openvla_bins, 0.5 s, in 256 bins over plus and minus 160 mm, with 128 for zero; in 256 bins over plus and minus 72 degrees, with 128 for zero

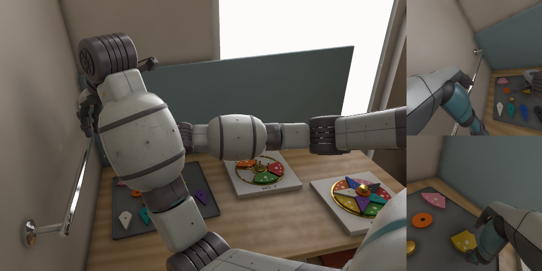R -106 147 1115, 6 86 51, -25 -48 84, 41, tips 21 16 153, 22 101 154, 9 54 93. L -236 4 743, 5 86 50, 74 30 -60, 119, tips 21 14 152, 30 -130 154, 6 -130 154. Base. Camera 723, -5 -86 -50

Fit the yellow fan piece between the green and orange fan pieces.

126 144 131 128 128 128 88 128 128 128 128 128 128 128 128 128 128 128 128 128 128 128 255 128 128 128 128 128 128 128 128 128 128 128 128
